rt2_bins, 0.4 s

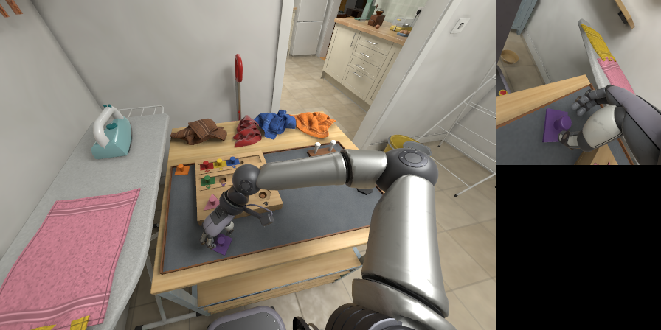R 332 13 907, 0 0 -100, -34 94 0, 36, tips 12 15 105, 20 64 105, 5 64 105, -8 34 55. Base. Head -12 47. Camera 129 -19 1401, 67 -15 -73, -21 -98 0

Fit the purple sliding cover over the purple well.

0 128 129 123 128 128 129 169 128 132 128 128 124 128 128 124 128 128 128 128 128 128 128 128 128
